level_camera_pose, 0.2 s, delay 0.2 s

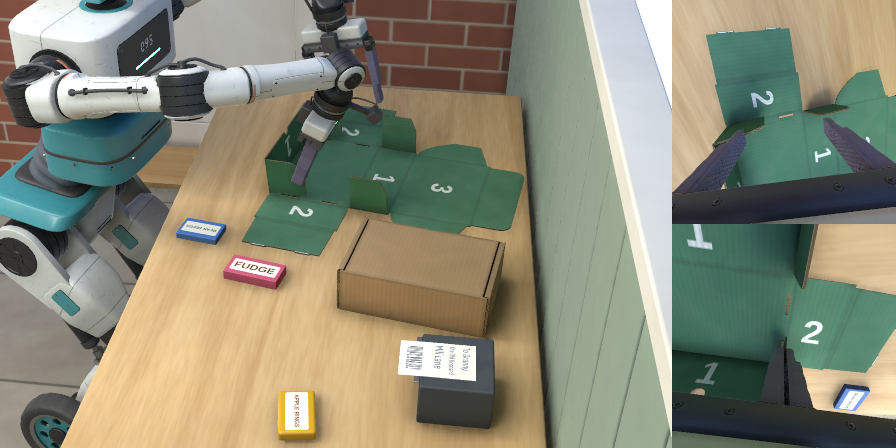R -59 1034 1667, -32 94 11, -30 1 -95, 2. L 41 981 1895, 23 97 -8, 93 -25 -29, 118. Base. Camera 1869, 1 57 82, 100 -1 0
R485758667468594511470501405002 L510745724523597492593475471118 B500500500

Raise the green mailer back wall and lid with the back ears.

R485759667468594511470501405026 L510748724525597493592474471119
